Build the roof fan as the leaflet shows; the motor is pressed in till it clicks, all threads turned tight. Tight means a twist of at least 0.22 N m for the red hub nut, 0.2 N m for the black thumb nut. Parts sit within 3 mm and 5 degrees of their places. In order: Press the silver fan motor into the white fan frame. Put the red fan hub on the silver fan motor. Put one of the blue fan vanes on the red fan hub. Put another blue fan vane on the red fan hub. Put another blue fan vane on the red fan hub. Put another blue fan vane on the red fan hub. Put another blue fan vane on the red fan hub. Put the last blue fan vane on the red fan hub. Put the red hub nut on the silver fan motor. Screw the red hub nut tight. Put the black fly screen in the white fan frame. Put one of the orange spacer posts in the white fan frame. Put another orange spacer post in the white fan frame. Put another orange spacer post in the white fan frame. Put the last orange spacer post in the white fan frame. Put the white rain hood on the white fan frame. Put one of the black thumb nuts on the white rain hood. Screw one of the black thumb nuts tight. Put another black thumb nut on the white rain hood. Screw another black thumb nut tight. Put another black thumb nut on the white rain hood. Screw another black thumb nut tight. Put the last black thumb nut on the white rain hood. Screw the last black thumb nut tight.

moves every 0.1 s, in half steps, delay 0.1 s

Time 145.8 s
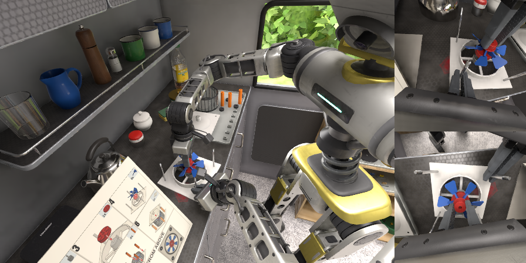C541 R477637368500600500469500405024e504582435 L483647346441564549564500577005e536599251

R500500502500616500500
R500500500500616500500
R500500500500616500500
R500500500500614500500e502508500
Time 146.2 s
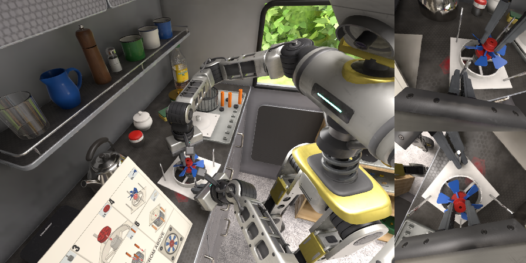C541 R477637368500600500408500462024e505584434 L483647346441564549564500577005e536599251

R500500500500614500500
R500500500500616500500
R500500500500616500500
R500500502500616500500
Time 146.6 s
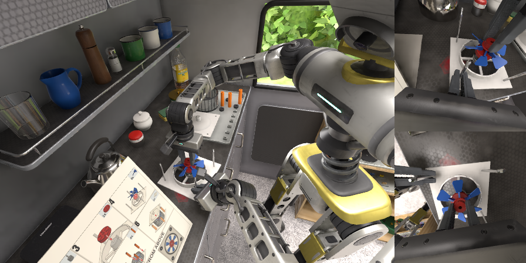C541 R477637368500600500411500545024e505587434 L483647346441564549564500577005e536599251

R500500502500616500500
R500500500500616500500e504510498
R500500500500614500500
R500500500500614500500
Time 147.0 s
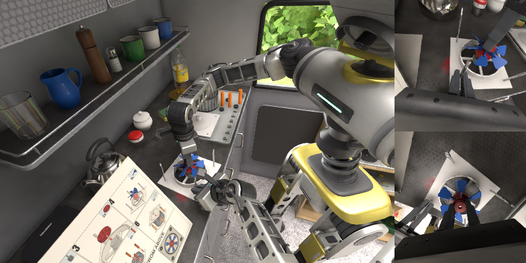C541 R477638368500600500477500597024e507590433 L483647346441564549564500577005e536599251

R500500500500616500500
R500500500500616500500
R500500500500616500500
R500500500500614500500e505516494
